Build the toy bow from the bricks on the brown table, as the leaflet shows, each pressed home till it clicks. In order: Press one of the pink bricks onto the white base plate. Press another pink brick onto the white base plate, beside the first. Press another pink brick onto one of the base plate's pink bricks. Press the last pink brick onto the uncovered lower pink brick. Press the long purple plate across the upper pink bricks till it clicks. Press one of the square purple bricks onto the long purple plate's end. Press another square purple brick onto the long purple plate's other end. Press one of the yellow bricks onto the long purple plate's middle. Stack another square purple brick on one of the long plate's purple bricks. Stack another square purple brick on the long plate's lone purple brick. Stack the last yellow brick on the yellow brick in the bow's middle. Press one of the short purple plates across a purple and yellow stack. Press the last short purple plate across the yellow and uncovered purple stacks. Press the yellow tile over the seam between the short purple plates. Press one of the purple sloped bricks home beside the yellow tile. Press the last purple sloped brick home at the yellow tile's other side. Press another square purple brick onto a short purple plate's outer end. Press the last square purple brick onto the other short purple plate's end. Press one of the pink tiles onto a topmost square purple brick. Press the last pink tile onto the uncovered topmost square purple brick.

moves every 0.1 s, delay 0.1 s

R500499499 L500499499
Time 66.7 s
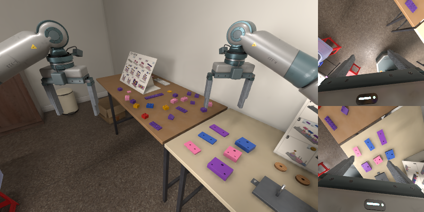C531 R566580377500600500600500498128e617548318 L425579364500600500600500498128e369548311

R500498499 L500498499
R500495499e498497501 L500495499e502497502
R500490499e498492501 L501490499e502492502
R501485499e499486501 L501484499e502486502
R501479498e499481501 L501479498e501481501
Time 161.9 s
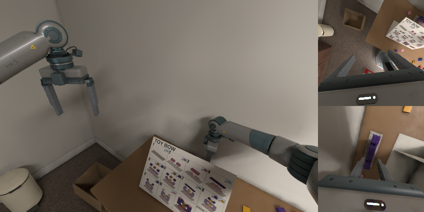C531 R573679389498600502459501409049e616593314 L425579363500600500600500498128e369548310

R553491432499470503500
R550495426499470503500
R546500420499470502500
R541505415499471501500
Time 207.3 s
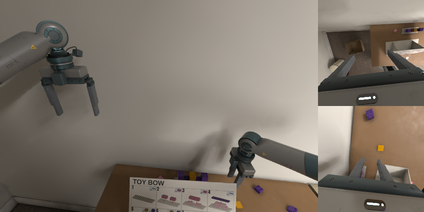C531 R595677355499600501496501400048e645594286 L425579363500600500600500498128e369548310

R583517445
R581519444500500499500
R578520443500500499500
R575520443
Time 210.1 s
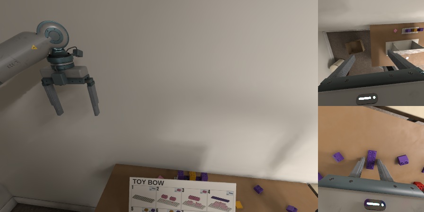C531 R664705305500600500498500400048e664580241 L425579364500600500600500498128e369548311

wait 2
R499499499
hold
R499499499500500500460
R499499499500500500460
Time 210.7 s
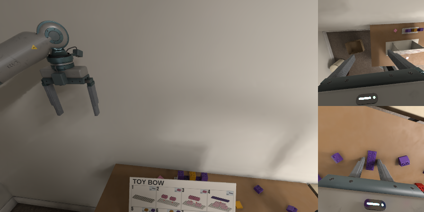C531 R664705305500600500498500400048e664581242 L425579364500600500600500498128e369548311

R499498499500500500460
R499498499500500500490
R499491499500500500490
R499479499500500500490
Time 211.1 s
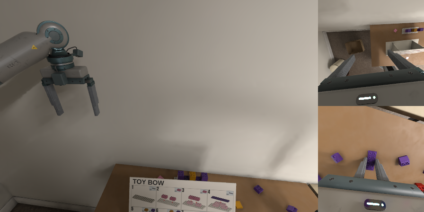C531 R664705305500600500498500400031e664581242 L425579364500600500600500498128e369548311

R494468504
R484464512
R469465523
R457468532
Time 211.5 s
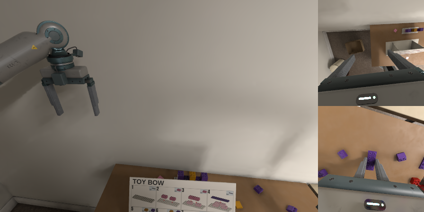C531 R661696308500600500498500400031e665577240 L424579364500600500600500498128e369548311

R445471541e495509526
R437474547
R430476552500500501500
R425478554500501501500
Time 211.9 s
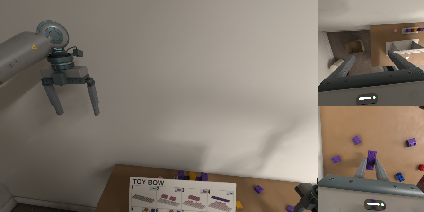C531 R644687321500600500498500400031e664579247 L425579364500600500600500498128e369548311

R421480556
R417481557
R414483556
R413485555501501500500
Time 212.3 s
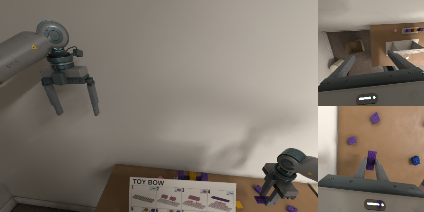C531 R618681340499600500497500400031e657587265 L425579364500600500600500498128e369548311

R413488552
R414490549501502500500e447518569
R416492544
R419495538501502499500
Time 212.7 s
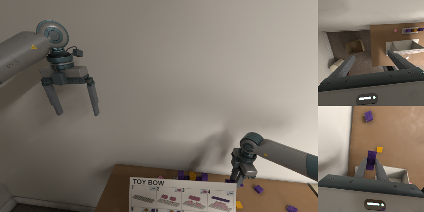C531 R590677358499600500495500400031e643595287 L425579364500600500600500498128e369548310

R424499531501502499500
R431502525501502499500
R443504518500502500500
R457506512500502500500
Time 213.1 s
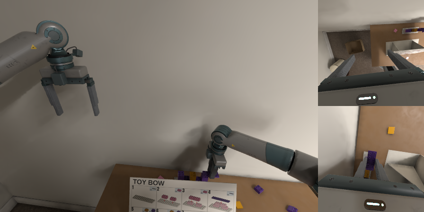C531 R565677368500600500493500400031e625599305 L425579363500600500600500498128e369548310

R473507507
R487509503
R495508501501500500500
hold
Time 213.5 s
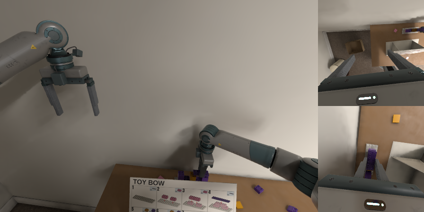C531 R557680371501600500491500400031e616602311 L425579363500600500600500498128e369548310

hold
hold
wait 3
R502499499
hold
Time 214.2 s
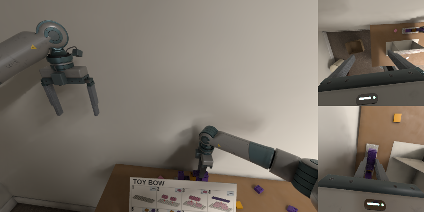C531 R556681371501600500492500400031e616603311 L425579363500600500600500498128e369548310

hold
hold
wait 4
R500500498
R500501498
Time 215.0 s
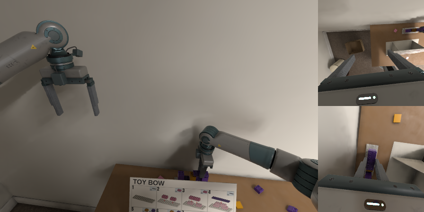C531 R557681371501600500492500400031e616603311 L425579363500600500600500498128e369548310

R500502498
R501503499
R501508499
R500513499
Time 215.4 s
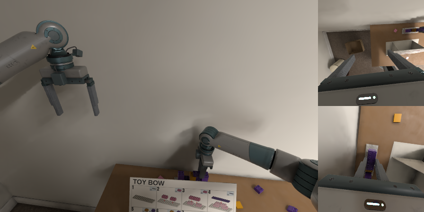C531 R557682371500600500492500400031e616603310 L425579363500600500600500498128e369548310

R500513499
R500511499
R500505499
R500502499
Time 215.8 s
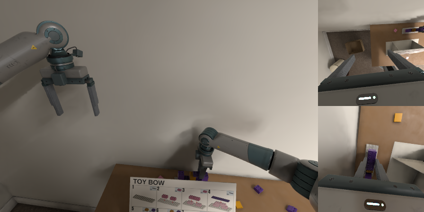C531 R557683372501600500491501400031e615604312 L425579364500600500600500498128e369549311

R500501499
hold
hold
hold
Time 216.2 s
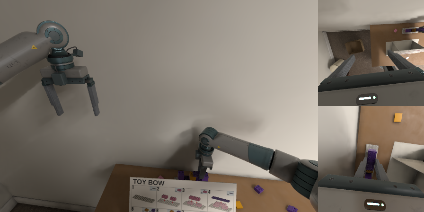C531 R557683372501600500491500400031e615604311 L425579364500600500600500498128e369548311

R500501498500500500517
hold
hold
hold
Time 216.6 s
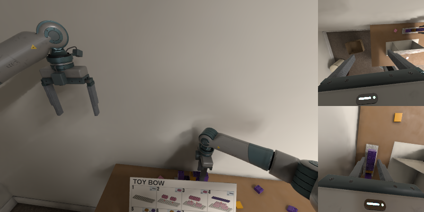C531 R557684371501600500491500400048e615604310 L425579363500600500600500498128e369548310

R500492499
R501481499
R509475497500499501500
R523476493500497501500
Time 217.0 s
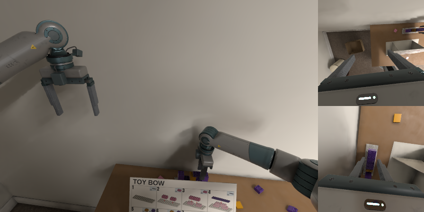C531 R557680371501600500492500400048e616603310 L425579363500600500600500498128e369548310

R541483487499495502500
R556490481500493503500
R566496473500492503500
R571500464500492503500
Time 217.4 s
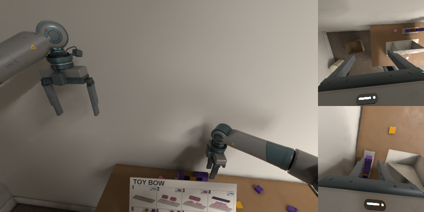C531 R570675367498600500497500400048e626599305 L425579363500600500600500498128e369548310

R572503455499494502500
R569506445499495502500
R566508437
R562510430
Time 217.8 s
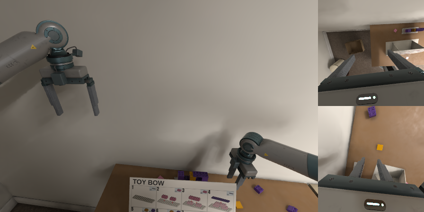C531 R593677352496600500505500400048e643595287 L425579363500600500600500498128e369548310

R559510424
R557510420500501499500
R555511417
R554511415499502499500
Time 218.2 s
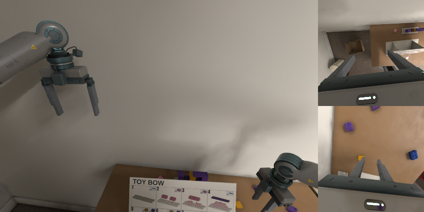C531 R613680328496600500505500400048e658587263 L425579364500600500600500498128e369548311

R552512413499502499500
R552512413499502499500
R552512414500502499500
R552513415500503499500
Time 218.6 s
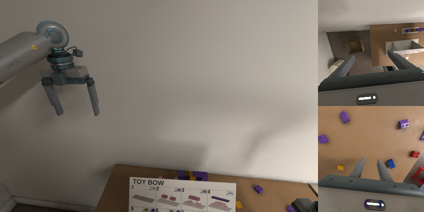C531 R630685300497600500503500400048e666574239 L425579364500600500600500498128e369548311

R551513416500503499500e501455455
R551514419
R549513423499502499500
R547514427499502499500
